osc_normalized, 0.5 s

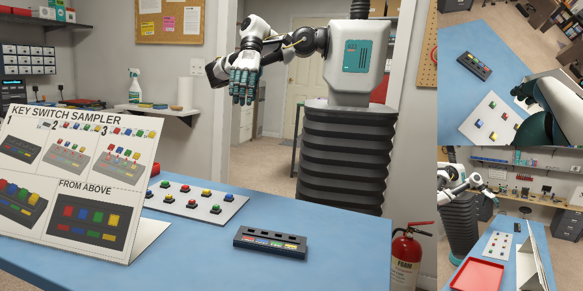R 397 -317 1139, 0 0 -100, 100 0 0, 96, tips 15 -12 123, 21 106 124, 4 106 125, -13 107 122, -28 104 102. Base. Camera 1360 -178 1234, -95 -22 -23, -24 97 4

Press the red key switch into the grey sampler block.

[-0.001, 0.001, 0.001, 0.000, 0.000, 0.000, -1.00, 0.000, 0.000, 0.000, 0.000, 0.000, 0.000, 0.000, 0.000, 0.000, 0.000, 0.000, 0.000, 0.000, 0.000, 0.000, -0.031, 0.047, 0.161]
